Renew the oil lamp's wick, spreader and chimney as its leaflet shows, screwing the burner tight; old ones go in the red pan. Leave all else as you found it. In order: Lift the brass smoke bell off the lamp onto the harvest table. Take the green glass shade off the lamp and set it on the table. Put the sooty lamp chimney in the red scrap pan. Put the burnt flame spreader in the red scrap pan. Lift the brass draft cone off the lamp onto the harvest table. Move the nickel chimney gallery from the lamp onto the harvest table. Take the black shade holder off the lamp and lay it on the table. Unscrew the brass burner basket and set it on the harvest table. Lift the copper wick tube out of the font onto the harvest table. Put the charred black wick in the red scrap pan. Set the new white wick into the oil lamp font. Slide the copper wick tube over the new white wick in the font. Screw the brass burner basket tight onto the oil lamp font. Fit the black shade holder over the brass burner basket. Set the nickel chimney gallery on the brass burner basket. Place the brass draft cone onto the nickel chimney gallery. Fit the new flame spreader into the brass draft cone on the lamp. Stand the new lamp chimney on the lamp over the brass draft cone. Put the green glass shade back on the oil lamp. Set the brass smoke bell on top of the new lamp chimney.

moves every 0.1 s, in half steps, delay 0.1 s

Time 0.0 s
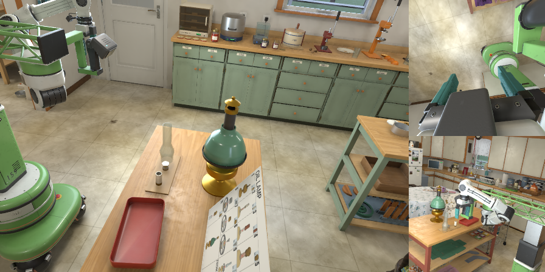C534 R367615585500600500484500401094e294589565

hold
E490500
E464500
E433500
E410499
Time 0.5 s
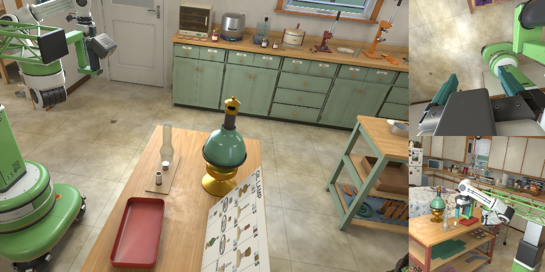C534 R367615585500600500484500401094e294589565

E407499
E425500
hold
hold
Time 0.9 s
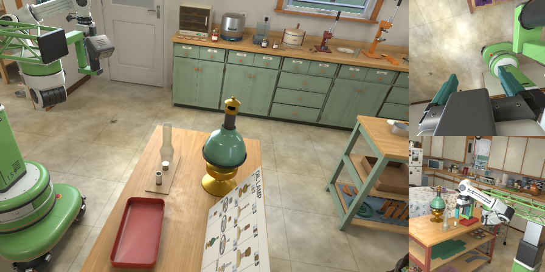C534 R367615585500600500484500401094e294589565

hold
hold
hold
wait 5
Re497496503
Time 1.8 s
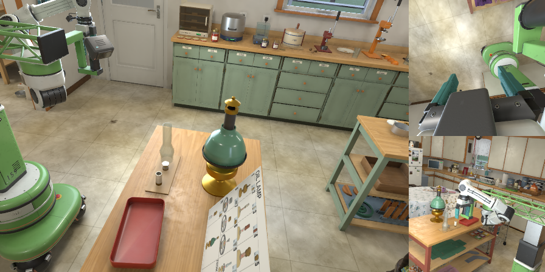C534 R367615585500600500484500401094e294589565

hold
Re494492502
Re494490502
Re494488502
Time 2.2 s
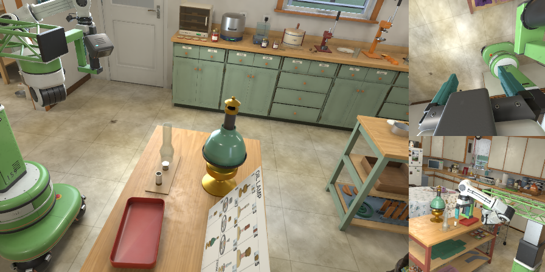C534 R367615585500600500484500401094e294588565

R500502500e494490502
Re493488503
Re493486503
Re493484503
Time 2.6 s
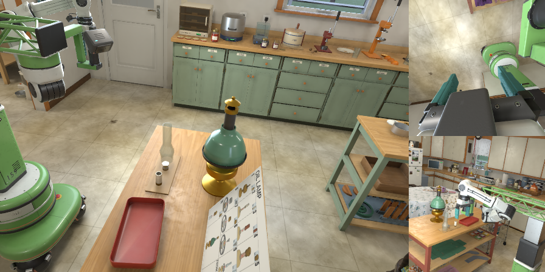C534 R367615585500600500484500401094e292585566

Re493484503
Re491482505
Re491482505
R500500500e492482506
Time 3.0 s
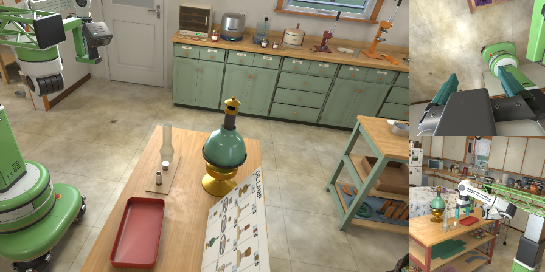C534 R367615585500600500484500401094e291582567

Re492482506
R500500500e494478505
Re493480503
Re494482505
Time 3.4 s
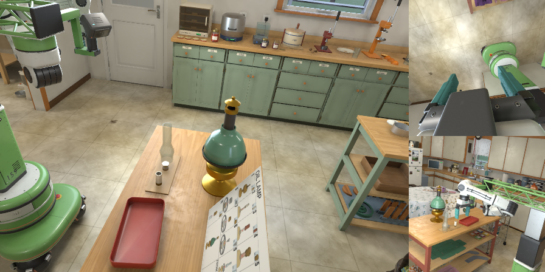C534 R367616585500600500484500401094e289578568

Re494482505
Re494482505
Re494482505
Re494480505
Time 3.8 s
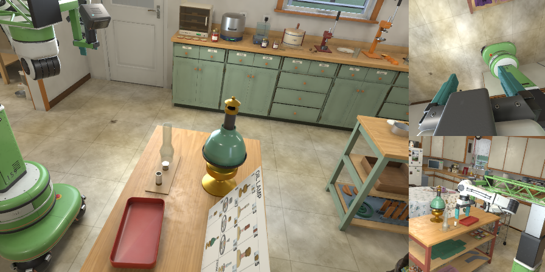C534 R367616585500600500484500401094e288574569

Re497480505
Re495480504
Re495482504
Re495482504
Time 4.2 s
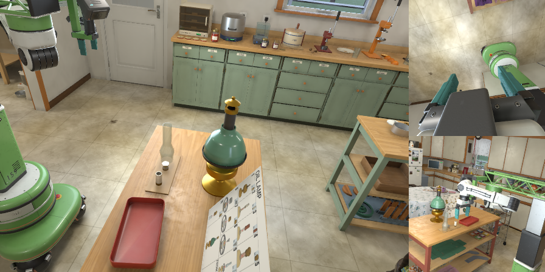C534 R367616585500600500484500401094e287569570

Re497482505
Re497482505
Re498480504
Re497482503
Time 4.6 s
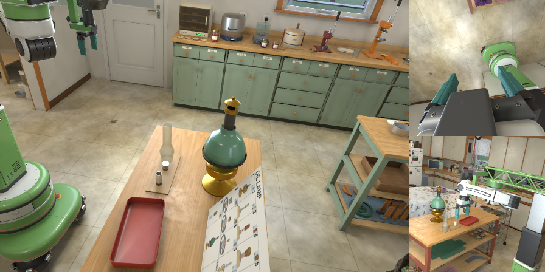C534 R367616585500600500484500401094e286566571

R500498500e498484504
Re498482504
Re498480504
Re498480504
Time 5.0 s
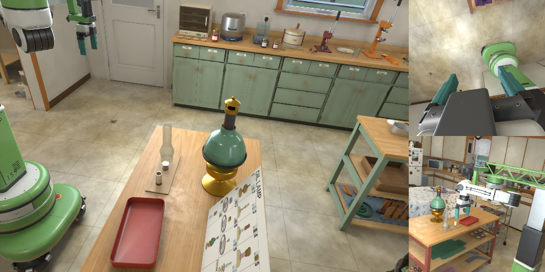C534 R367615585500600500484500401094e286562572

Re500482503
Re498484501
Re498486501
Re498488501
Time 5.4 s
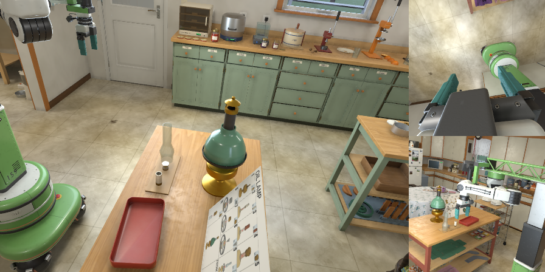C534 R367616585500600500484500401094e286558573

Re498490501
Re498492501
R500496500
Re501494502
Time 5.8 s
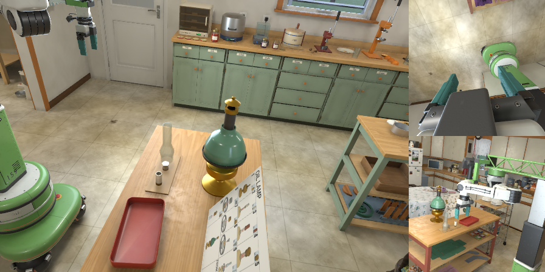C534 R367616585500600500484500401094e286556573

hold
hold
Re500496500
hold
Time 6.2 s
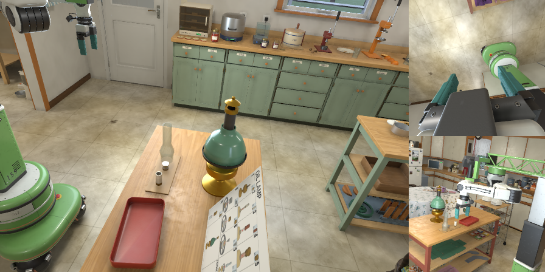C534 R367615585500600500484500401094e286555573

hold
hold
hold
B501501500
B506503502
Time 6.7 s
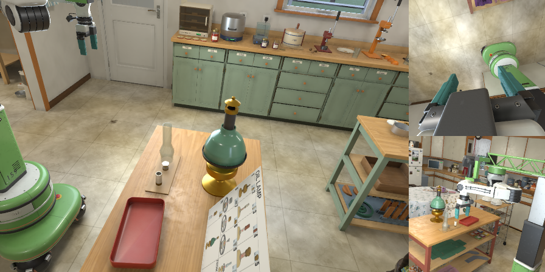C534 R367615585500600500484500401094e286554573

B514506504
B521509506
B527511508
B532514510
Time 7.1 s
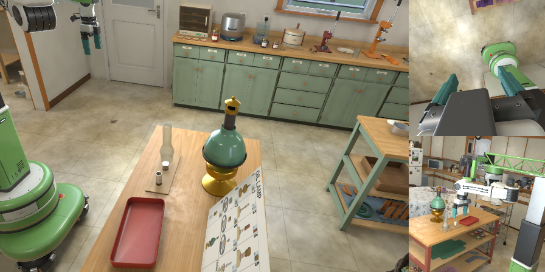C534 R373615588500600500486500401094e291554575

B537516511
B540517511
B542518512
B542519513
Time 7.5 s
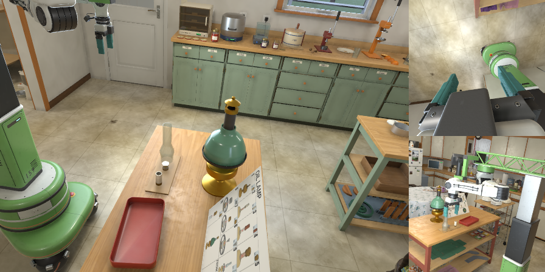C534 R387615596500600500489500401094e306554580

B541518512
B539517511
B534515510
B529513509
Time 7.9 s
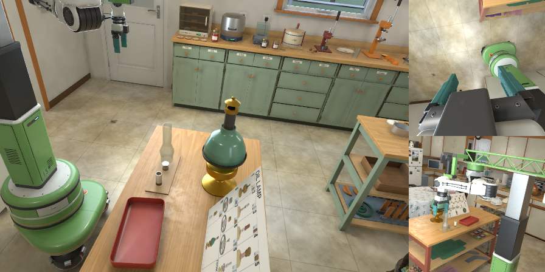C534 R405615606500600500493500400094e326554588

B524510507
B517507504
B509504503
hold
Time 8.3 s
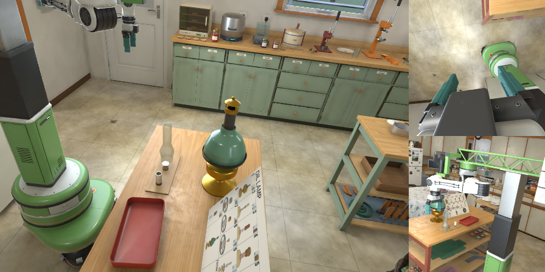C534 R413615611500600500495500400094e333554591

hold
hold
hold
E491502
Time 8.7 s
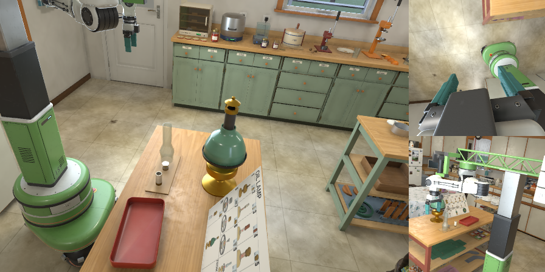C534 R413615612500600500495500400094e334554591

E468510
E436520
E411529
E402532
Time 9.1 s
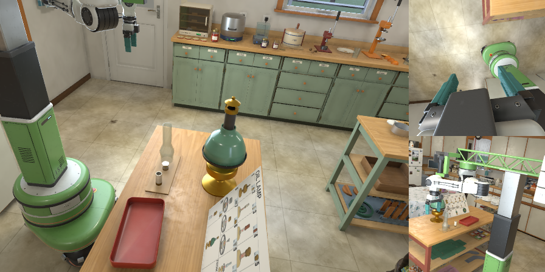C534 R413615611500600500495500400094e334554591

E414528
E443519
hold
hold
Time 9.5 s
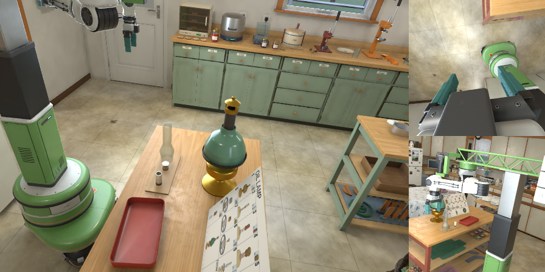C534 R413615611500600500495500400094e333554591

hold
hold
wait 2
R513506491500500500480
R531516482500502500500
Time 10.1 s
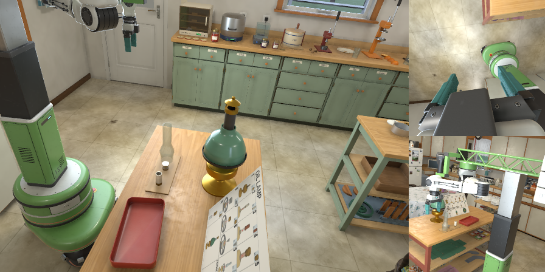C534 R413615611500600500495500400094e333554591

R559530467500504500500
R579542452500506500500
R593546439500508500500
R595546433500508500500e604530578
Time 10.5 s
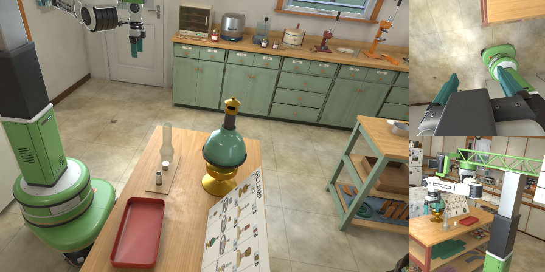C534 R425621605500600500492500400086e343559600

R597542430500508500500e617530575
R597538425500508500500e629534568
R596534418499506497500
R592528414499506497500
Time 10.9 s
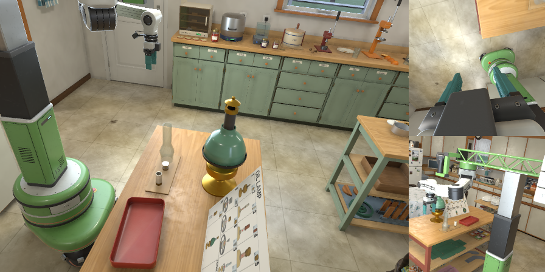C534 R446631590499600500486500401074e368566617

R587522409500508500500
R583516405500508500500
R579506398500508500500
R573498393498508499500e659518485
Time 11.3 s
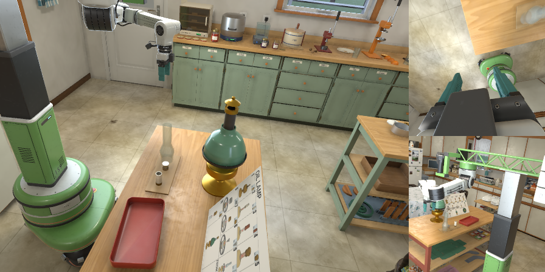C534 R465636570499600500481500402074e402574623

R565490390499508497500
R557480388501506498500
R552472385500506500500
R549468386498508499500e638492432
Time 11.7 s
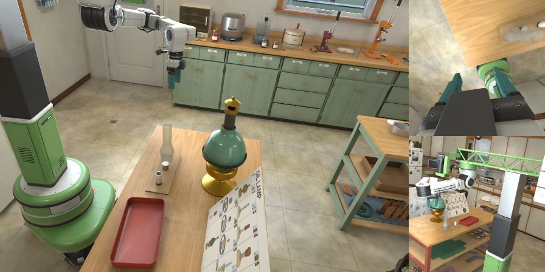C534 R479634547500600500476500403074e437577617

R550464389498508499500e628482425
R552458390500508500500e621476417
R555452393500508500500
R557448397498508499500
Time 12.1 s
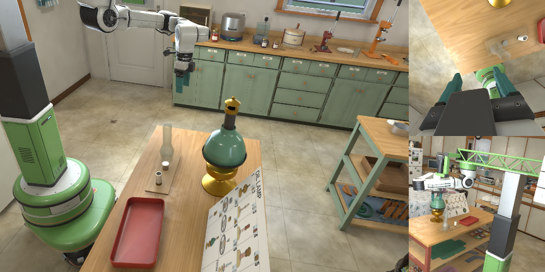C534 R490626522499600500471500404074e466574600

R559442402498506499500
R561438407500506500500
R566430416501508498500e557448412
R568426424499508497500e547442418
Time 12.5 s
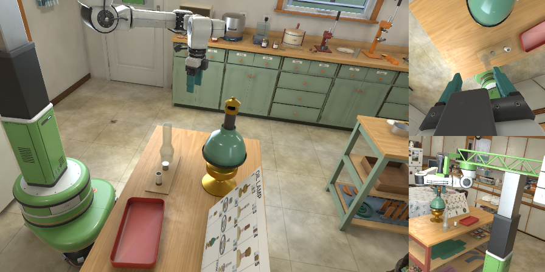C534 R503614501499600500466500406074e484567580

R572426426499508497500
R575430425498508499500
R579438421498506499500
R583456418501506498500
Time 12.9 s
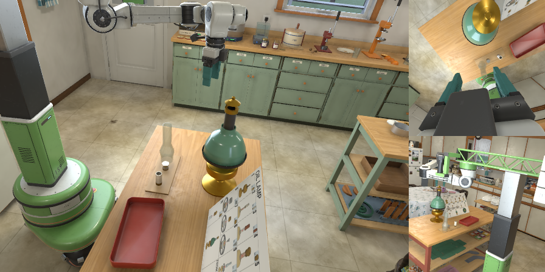C534 R519598484499600500460500408074e493555561

R579478421501508498500e518472395
R570496430e511482405
R549512455499504497500
R524522478
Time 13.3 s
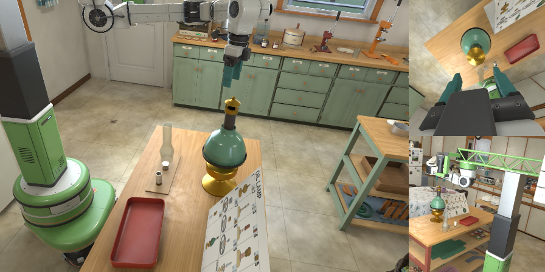C534 R535592467499600500456500410074e497550538

R509518495
hold
hold
hold
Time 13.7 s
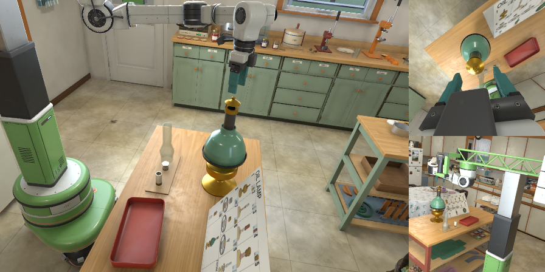C534 R539595464500600500455500411074e498551534

hold
R497510505
R495524511
R495540511
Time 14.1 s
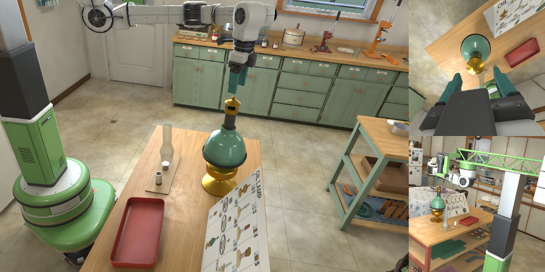C534 R538596465500600500455500411074e498552535

R496550507
R497552505
R498550504
R500540500e501516503
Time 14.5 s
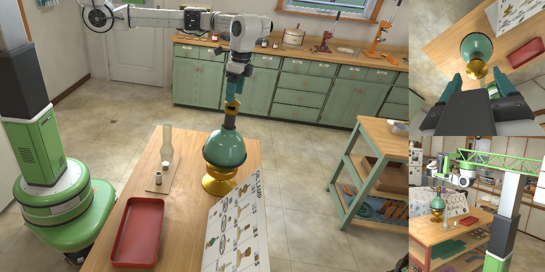C534 R538606467500600500455500411074e498558538

R498530499
R500514500
R500506500
hold
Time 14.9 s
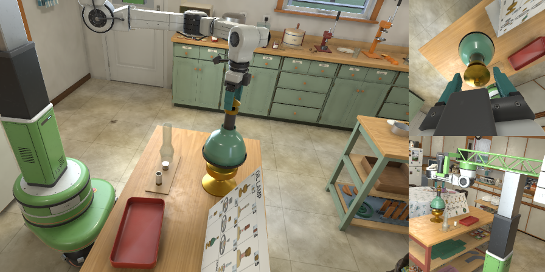C534 R538613467500600500455500411074e498561539

R498498499500500500478
hold
hold
hold
hold
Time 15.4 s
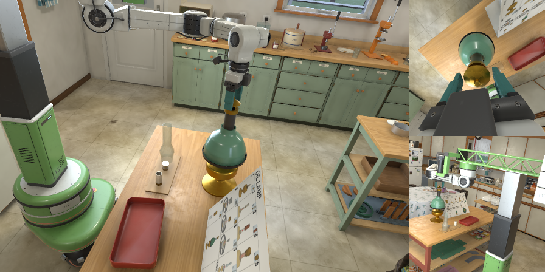C534 R538613467500600500455500411065e498561539

hold
hold
hold
R500500500500500500494
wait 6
R500482500
R499462502
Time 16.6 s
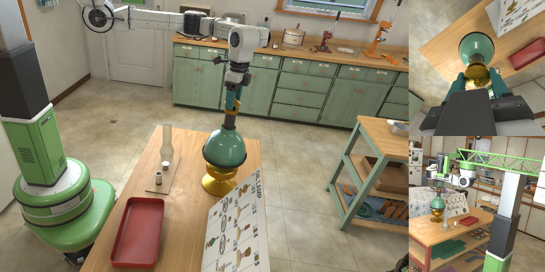C534 R538613467500600500455500411056e498561539

R499434506
R497420514
R495446538e496468531
R492490561e492490556
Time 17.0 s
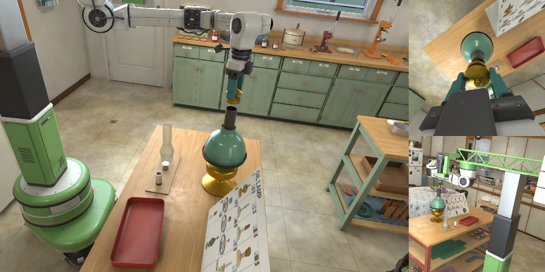C534 R538600468500600500455500411056e498555539

R493534577
R492562581
R490576580
R490582575
